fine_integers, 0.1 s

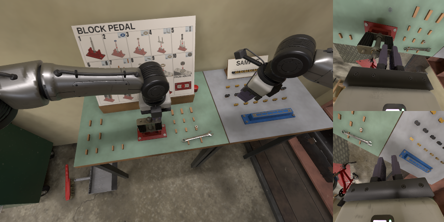R 480 -317 203, 13 12 -98, 66 -75 0, 17. L 484 -10 142, 0 0 -100, 0 -100 0, 10. Base. Head -8 60. Camera 226 -10 604, 49 -7 -87, -14 -99 0
48042,-31655,20275,-28677,-10904,-2513,1726,48421,-1018,14153,-31396,-30,-4,955,0,0,0,-1444,10492

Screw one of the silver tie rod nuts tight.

48064,-31681,20282,-28677,-10905,-2510,1726,48478,-1074,14155,-31396,223,-2,744,1,4,1,-1439,10492
